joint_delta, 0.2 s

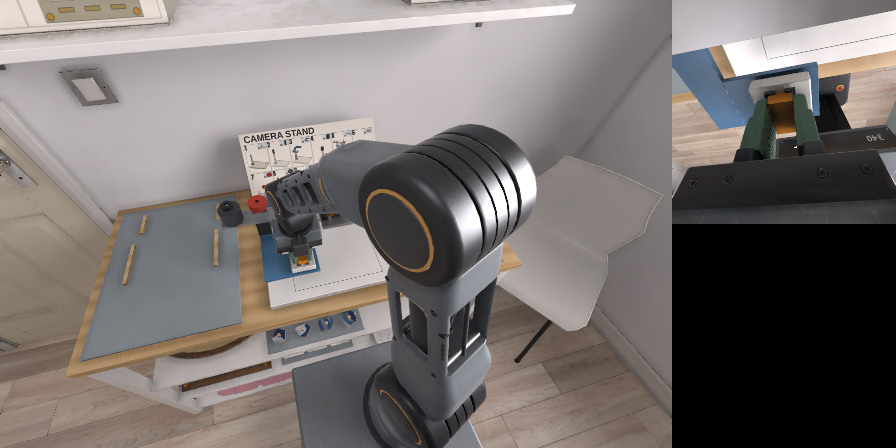R joints -21 9 124 -1 47 23, 394 128 192, 1 0 -100, -2 -100 0, 22. Torso joints 494. Base. Head -15 50. Camera 12 146 738, 62 -17 -76, -26 -97 0

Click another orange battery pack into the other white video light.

R500516505499483501478 T499 B500500500 E500500
